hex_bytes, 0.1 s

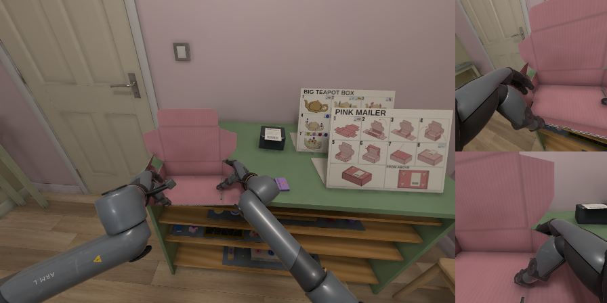R -20 492 548, -69 66 31, 17 -26 95, 80, tips 19 -2 124, 28 94 125, 6 95 125, -17 95 121. L -200 422 401, 23 88 42, 57 23 -79, 65, tips 17 -6 124, 27 -88 125, 6 -88 125, -16 -88 121. Base. Camera 1321, 0 57 82, 100 0 0

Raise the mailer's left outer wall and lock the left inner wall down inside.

8008008008008008002CD8008008008008008008008008008008008007717F67F38A48687A3530800800800800800800800800800800800800800800800
